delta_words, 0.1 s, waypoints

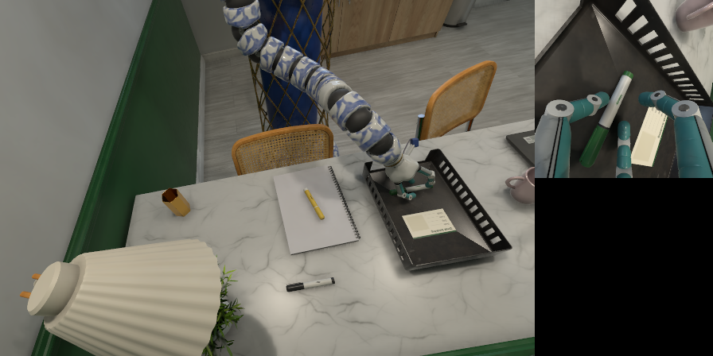R 387 713 415, 63 76 -17, 14 -32 -93, 45, tips 0 -30 147, 26 15 146, -26 15 146. Camera 748, -11 82 56, 99 13 0

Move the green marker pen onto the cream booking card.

R down 10 cw 1 close 12t500509500i493496500m507495500
